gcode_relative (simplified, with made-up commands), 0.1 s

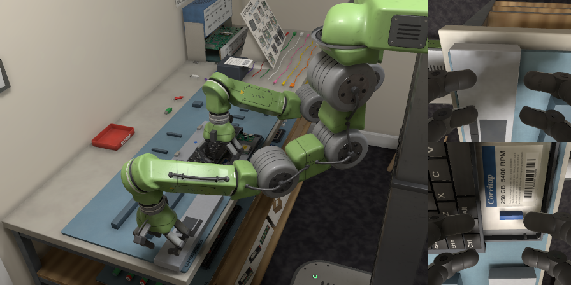R 437 86 908, 0 11 -99, -100 0 0, 40, tips 18 -28 131, 18 28 131, -18 28 131, -18 -28 131. L 433 449 908, 0 -13 -99, 100 0 0, 38, tips 18 27 131, 18 -27 130, -18 -27 130, -18 27 130. Base. Camera -37 1088 1726, 36 -75 -55, -91 -40 -6

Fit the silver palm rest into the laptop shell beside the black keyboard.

T1 G91 G1 X-4.3 Y17.8 Z-0.3 A0.0 B0.0 C0.0 S40.0
T2 G91 G1 X-4.5 Y16.8 Z-0.7 A0.0 B0.0 C0.0 S38.2
